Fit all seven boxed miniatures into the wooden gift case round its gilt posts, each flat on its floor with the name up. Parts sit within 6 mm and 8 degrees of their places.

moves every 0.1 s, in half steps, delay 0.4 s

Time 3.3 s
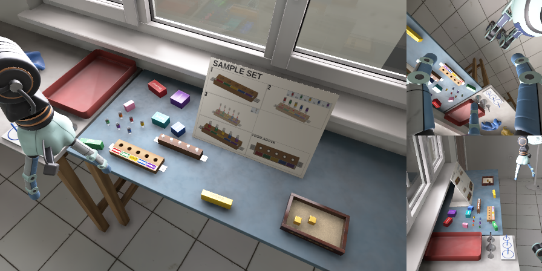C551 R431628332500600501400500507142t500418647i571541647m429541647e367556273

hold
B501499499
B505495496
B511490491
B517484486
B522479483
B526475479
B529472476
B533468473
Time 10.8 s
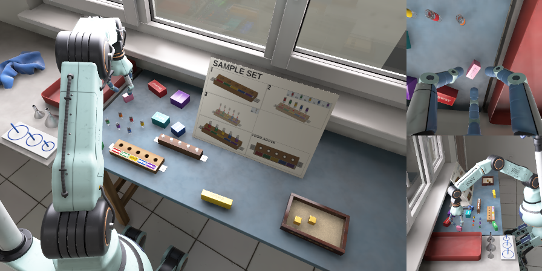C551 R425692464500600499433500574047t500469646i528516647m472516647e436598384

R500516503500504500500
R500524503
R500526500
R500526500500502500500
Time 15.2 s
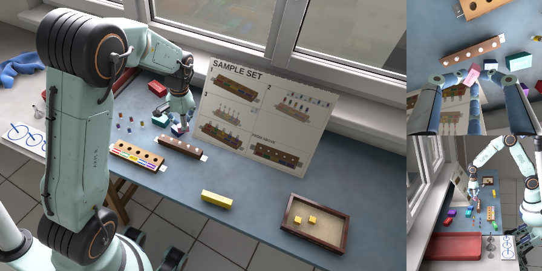C551 R488681407503600502478499598024t500478647i516510646m484510646e456566345

R578500427500518497500
R578500427500518497500
R577500428500516497500
R577500428501518498500
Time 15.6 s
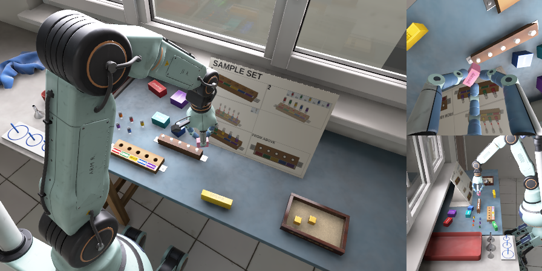C551 R508681390503600502493498600024t500478647i516510646m484510646e459564338

R578500427501518498500
R578500427500518497500
R577500428498518499500
R578500427500518500500
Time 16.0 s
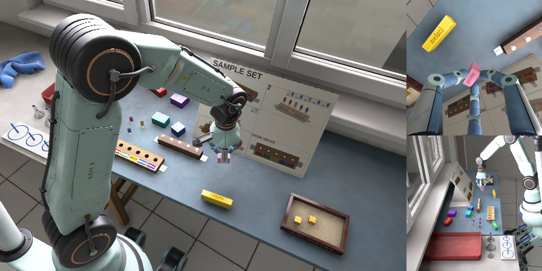C551 R523681376505600503504497600024t500478647i516510646m484510646e463564336

R577502428501516498500
R578500427500518497500
R578500427500518497500
R577502428501518498500
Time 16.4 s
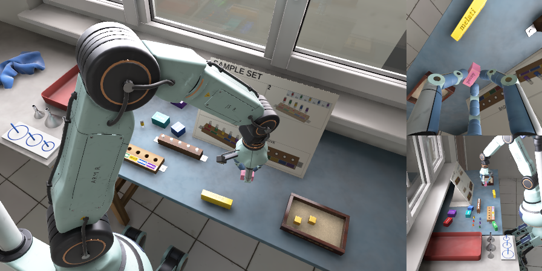C551 R542681358505600503520496598024t500478647i516510646m484510646e473567333

R576504430501518498500
R567508438500514497500
R552514450500512497500
R532520469
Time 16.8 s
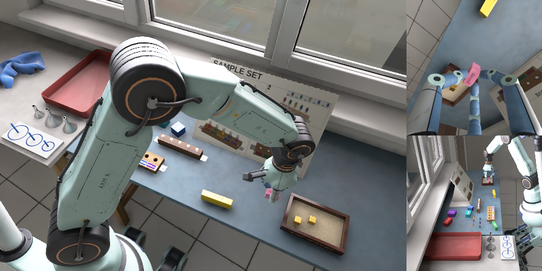C551 R560681342506600504532494594024t500478647i516510646m484510646e484571330

R516526487500504500500
R505526497
R501522498
R500514500
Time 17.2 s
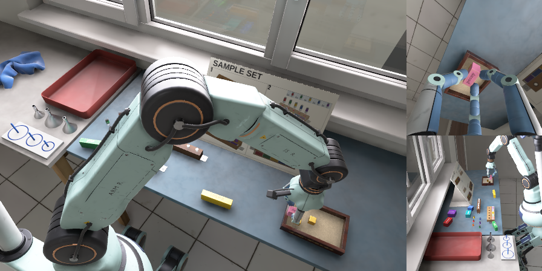C551 R571684332507600504540494591024t500478647i516510646m484510646e491575326

hold
hold
hold
R497500498497500498500
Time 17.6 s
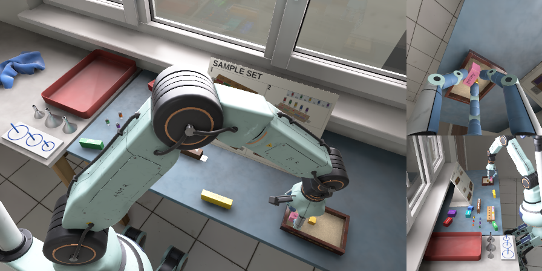C551 R572689331507600504541494591024t500478647i516510646m484510646e495578326

R497502495494500495500
R498508496
R500512497
R501514498
R500510500
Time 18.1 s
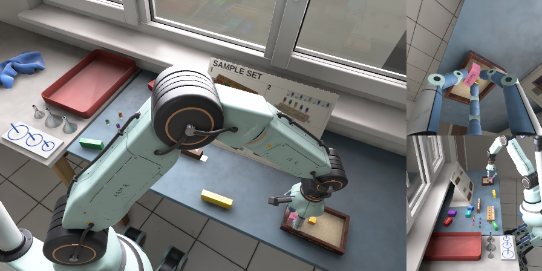C551 R572689330508600502541495591024t500478647i516510646m484510646e495577327

R499508502
hold
R500504497
R498504496
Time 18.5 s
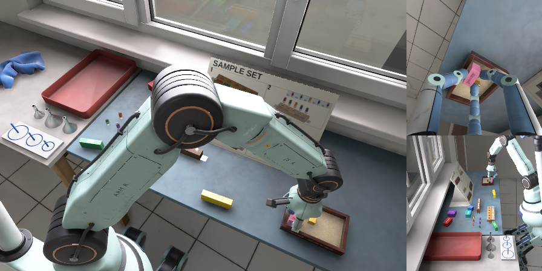C551 R572692330509600501541495591024t500478647i516510646m484510646e495578327

R500506497
R500508500
hold
hold
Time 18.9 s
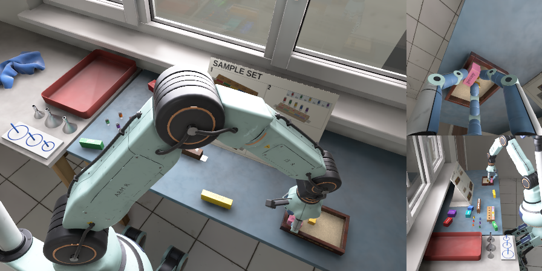C551 R572693330509600501541495591024t500478647i516510646m484510646e496579327

hold
R502508501495500506500
R503514502491500511500
R505514504490500513500
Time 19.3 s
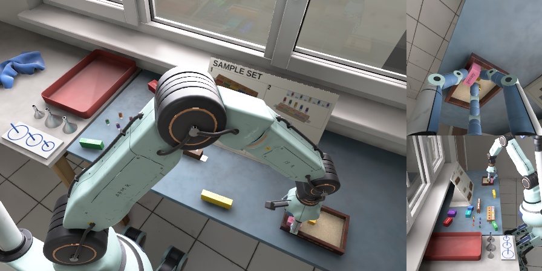C551 R572694330509600501541495591024t500478647i516510646m484510646e496579327

R503512505493500512500
R503510502495500509500
R502508501498500506500t500502499
R500504500t500501500i500499500m500499500
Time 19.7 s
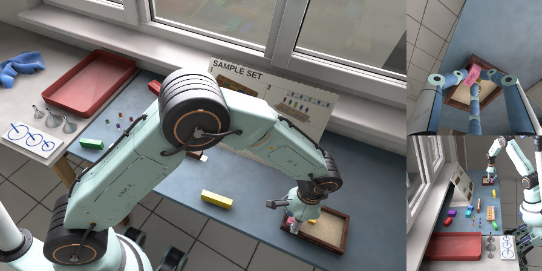C551 R572696330504600497541501591024t500478647i516510646m484510646e500582328

R500500500499500502500t500499500i501501500m499501500
Rt500497500i503502500m497502500
R500500500t500495500i504502500m495502500
Ri504502500m496502500
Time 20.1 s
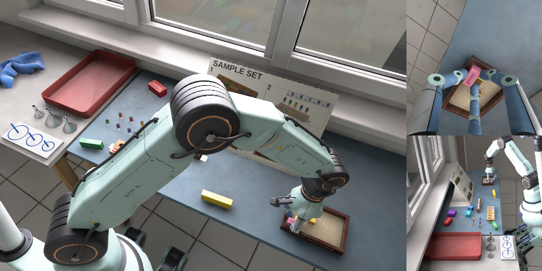C551 R572698330498600494541506591024t500478647i516510646m484510646e502585329

Rt500499499i504501500m496502500
hold
R500498500t500501500i502500501m498501501
R500484500
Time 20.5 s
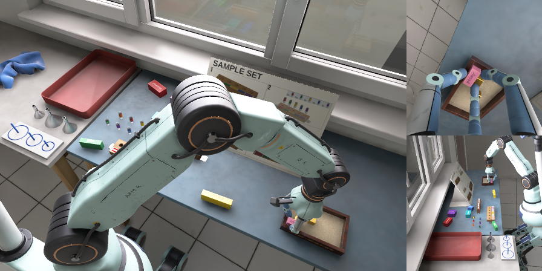C551 R572698330497600493541507591031t500474647i519512646m481512646e502585329

R498470503t500493500i507504500m494503500
R486464512500504500500t500490500i509505500m491505500
R470468525500510500500m492504500
R448476543501516498500
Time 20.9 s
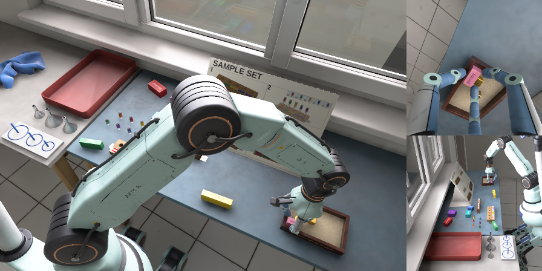C551 R572697330497600493541507591036t500474647i522513646m477514646e502585329

R431486558501522498500i502501500
R421492565501526498500
R420498566501526498500
R417500570501526498500
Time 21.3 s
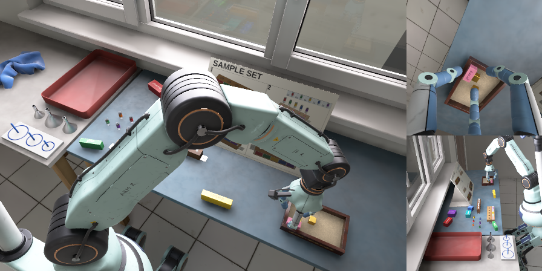C551 R568690334498600494546507589054t500464647i530518647m469518647e495579330

R420500569501526498500
R418500568503526500500
R418500568502526501500
R420500569502526501500
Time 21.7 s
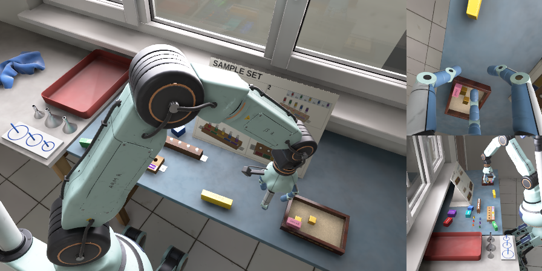C551 R550689348499600495561505579056t500464647i531518647m468518647e483572335

R420500569501526498500
R421500568501526498500
R418500568503528500500
R420500569503526500500
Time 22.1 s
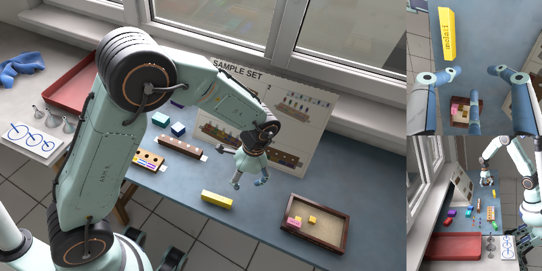C551 R535689361499600496574504567056t500464647i531518647m468518647e475569337

R420500569503526500500
R421500570503526500500
R421500570502526501500
R423500574502528501500
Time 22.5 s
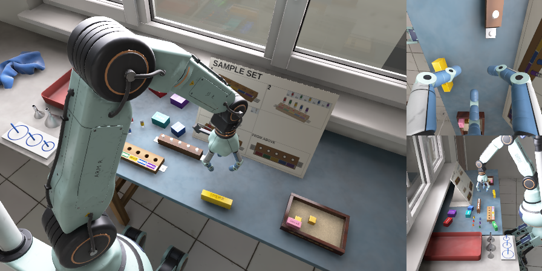C551 R515689377500600497587502549056t500464647i531518647m468518647e464566340

R428500575503528500500
R435500576503526500500
R443500575503524500500
R460500563503520500500
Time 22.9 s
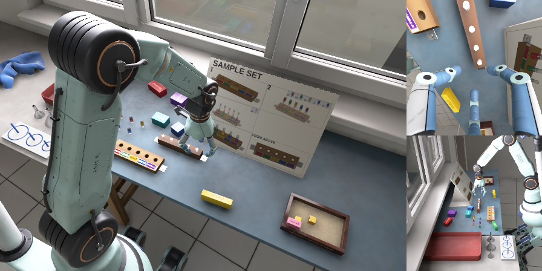C551 R497689393500600497595501530056t500464647i531518647m468518647e459566344

R478500551503514502500
R489502543503512502500
R495504542503510500500
R496512538501508498500
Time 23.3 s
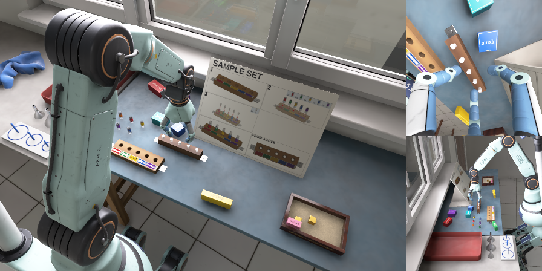C551 R484689407501600498599500514056t500464647i531518647m468518647e457568349

R496516530500508500500
R498512516
R499504504
hold
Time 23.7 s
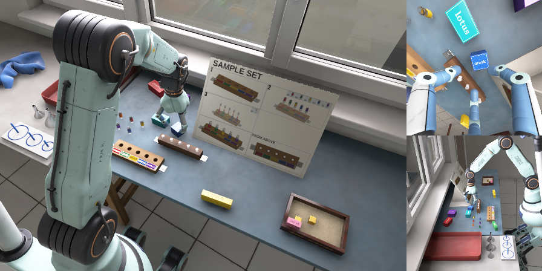C551 R480689418500600500600500503056t500464647i531518647m468518647e457572355

hold
R500512500
R502524501
R500528503
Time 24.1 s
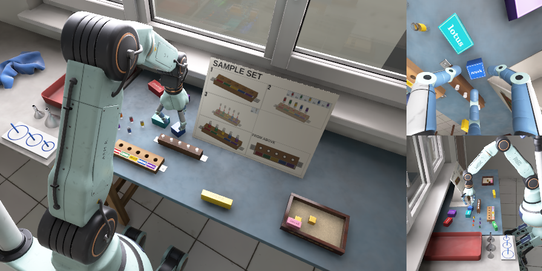C551 R480691421500600499600500500056t500464647i531518647m468518647e458573357

R500526503
R500526500500498500500
R500524500
R500514500
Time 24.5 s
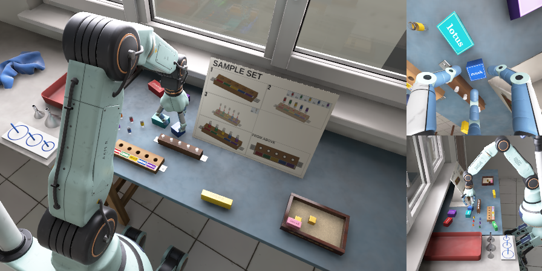C551 R480695421500600499600500500056t500464647i531518647m468518647e458575359

hold
hold
Rt500505500i496497500m504497500
hold
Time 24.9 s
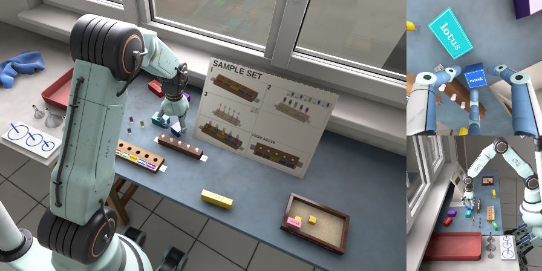C551 R480700421500600499600500501056t500464647i531518647m468518647e459577362

Rt500505500i496497500m505498500
Rt500505500i495498500m505498500
Rt500505500i495498500m505498500
Rt500501500i499500500m501499500
Rt500504498i495497498m505497498
